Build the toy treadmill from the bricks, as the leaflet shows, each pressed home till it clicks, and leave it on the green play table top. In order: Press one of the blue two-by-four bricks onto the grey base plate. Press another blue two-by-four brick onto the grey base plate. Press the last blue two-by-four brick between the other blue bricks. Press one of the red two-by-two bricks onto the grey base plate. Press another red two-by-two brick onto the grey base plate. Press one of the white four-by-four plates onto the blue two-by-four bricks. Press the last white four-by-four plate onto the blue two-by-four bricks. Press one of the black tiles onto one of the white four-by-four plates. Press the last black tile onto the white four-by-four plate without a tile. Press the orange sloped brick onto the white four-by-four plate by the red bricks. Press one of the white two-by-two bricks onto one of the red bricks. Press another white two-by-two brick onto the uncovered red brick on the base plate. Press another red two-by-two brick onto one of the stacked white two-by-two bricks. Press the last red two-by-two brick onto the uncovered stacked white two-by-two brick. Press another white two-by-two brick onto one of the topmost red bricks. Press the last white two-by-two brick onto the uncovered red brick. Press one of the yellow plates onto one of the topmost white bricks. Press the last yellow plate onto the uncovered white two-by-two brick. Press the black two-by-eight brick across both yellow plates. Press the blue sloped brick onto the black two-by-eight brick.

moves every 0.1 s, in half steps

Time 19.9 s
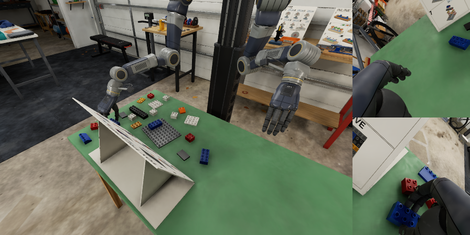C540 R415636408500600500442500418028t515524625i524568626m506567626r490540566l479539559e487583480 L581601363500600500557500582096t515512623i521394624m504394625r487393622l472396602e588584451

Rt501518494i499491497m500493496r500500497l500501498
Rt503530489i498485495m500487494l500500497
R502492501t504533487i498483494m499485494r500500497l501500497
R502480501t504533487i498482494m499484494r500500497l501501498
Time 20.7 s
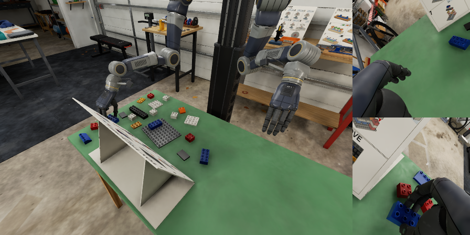C540 R415629408500600500443500418025t515526624i524566625m506567625r490540560l479540554e487583481 L581601363500600500557500582096t515512623i521394624m504394625r487393622l472396602e588584451

R499498502t503528490i497484496m500486495r500501497l500501498
Rt503527491i497486496m499487496l500501498
Rt503525492i498486496m499488496
Rt503523493i499487496m499489496r500501499l500501499
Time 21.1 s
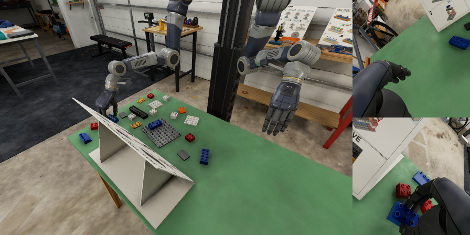C540 R415629408500600500443500418026t515526624i523567626m506567625r490541557l478541551e487583480 L581601363500600500557500582096t515512623i521394624m504394625r487393622l472396602e588584451

R512488502500494500500t502520494i499488496m500490496
R533468501500486500500t502519495i498489497m500491497r499501499
R565460499500472500500t502521494r499502499
R602470493500456500500t503525492i498488496m499489496
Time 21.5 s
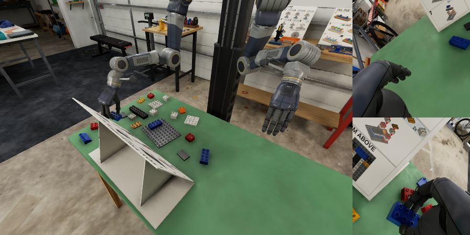C540 R422624408500600500452500412026t515525624i523566626m507567625r490542556l478542551e490584483 L581601363500600500557500582096t515512623i521394624m504394625r487393622l472396602e588584451

R623482482498444499500t503526491i498486495m499488495
R630492474498436499500t503527491m499487495
R626500466500430500500t503530489i498485495m499487494
R621508460501428498500t503531488i498484495m499486494
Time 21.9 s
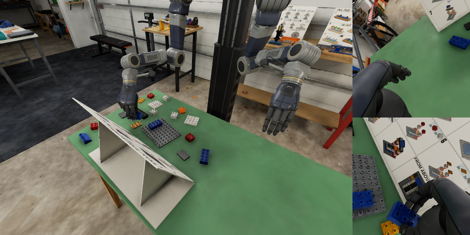C540 R449622402499600499497499400026t516526624i523566625m506566625r490543556l478542551e495586487 L581601363500600500557500582096t515512623i521394624m504394625r487393622l472396602e588584451

R619512453500430497500m500486494
R617516443498432499500
R607520443498440499500t503530489
R588522446500454497500
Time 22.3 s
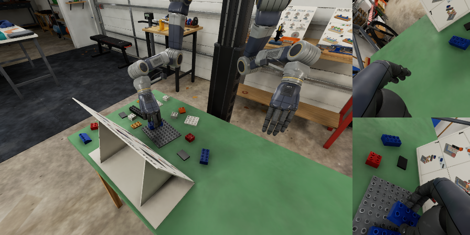C540 R472625392500600500541500409025t516526624i523567625m506566625r490543556l478542551e492584481 L581601363500600500557500582096t515512623i521394624m504394625r487393622l472396602e588584451

R565524455498468499500t502528490i499485495m499487495
R541528469498480499500t502526491m499488495
R521524484498488499500t502525492i499486496m500489496
R508510494t502524492i499487496m500489496
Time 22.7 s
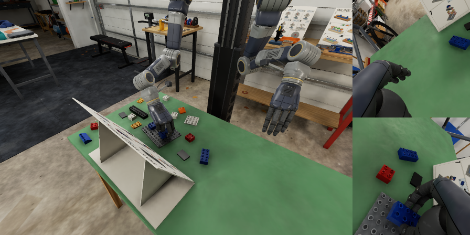C540 R484631383501600500560499420026t516526624i524566625m506566625r490543556l478542551e490582475 L581601363500600500557500582096t515512623i521394624m504394625r487393622l472396602e588584451

hold
Rt502523493i498488497
Rt502524493
R499502502t502525492i498487496
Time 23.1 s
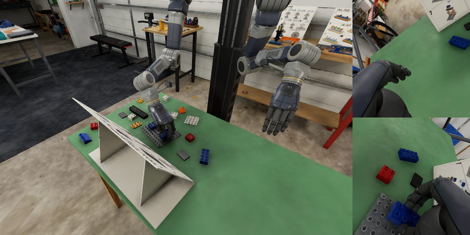C540 R485631383501600499561499421026t516525624i524567626m506566625r490543556l478542551e490582474 L581601363500600500557500582096t515512623i521394624m504394625r487393622l472396602e588584451

R497510503499500502500
R497512503
R497510503
R499506502
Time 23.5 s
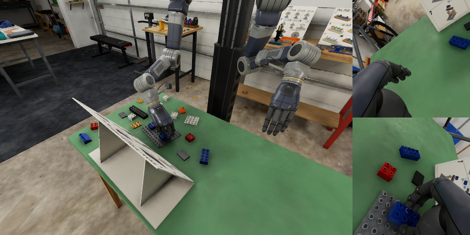C540 R484633383501600499561499421026t516526624i524566625m506567625r490543556l478542551e490582475 L581601363500600500557500582096t515512623i521394624m504394625r487393622l472396602e588584451

hold
hold
R500504503t503532488i498484495m499485494
R500508503t503533487i498483494
R502514504502500501500
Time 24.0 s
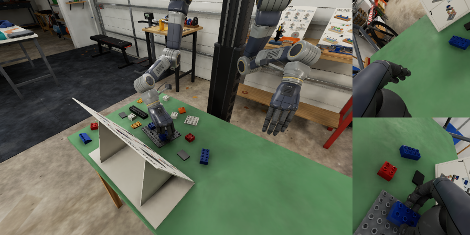C540 R484634383501600499561499421025t515526624i524566625m506566625r490543556l478542551e490582475 L581601363500600500557500582096t515512623i521394624m504394625r487393622l472396602e588584451

R502518507i497483494
R501522508503500503500
R502528510
R501532511
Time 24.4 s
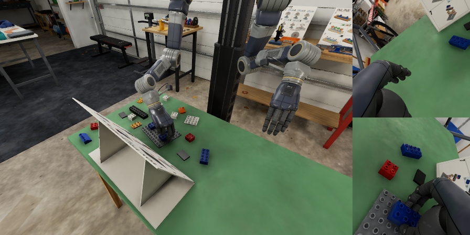C540 R484635383499600499561499421025t515526624i523566625m506566624r490543556l478542551e490582475 L581601363500600500557500582096t515512623i521394624m504394625r487393622l472396602e588584451

R501532514504500501500
hold
R503532513
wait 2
R499516507504498498500t503525492i499487496m500488496
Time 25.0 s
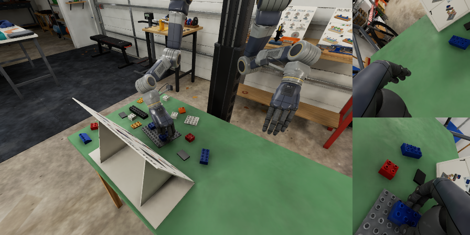C540 R484635383499600499560500420025t514526624i523566625m506566624r490543556l478542551e490582475 L581601363500600500557500582096t515512623i521394624m504394625r487393622l472396602e588584451

R499502502503498497500t501509498i500495499m500496499
R500500500500500497500t500499500i500501500m500501500
R499498502t499498500i499502500m500502500
R500478503t499498500i499503500m500503500
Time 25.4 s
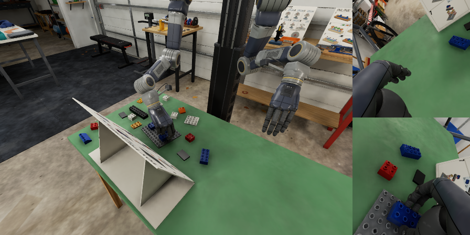C540 R484635383500600499561499421030t515523624i523568625m506568625r490543556l478542551e490582475 L581601363500600500557500582096t515512623i521394624m504394625r487393622l472396602e588584450

R504458501500502500500t500497500i500504500m500504500
R519458490500508500500t500489500i500512500m500512500r500498504l500498504
R537472476500518500500t500482500i501519500m500519500r500499503l500499503
R560484459502534501500t500477500i500522500m500524500r500498506l501498505
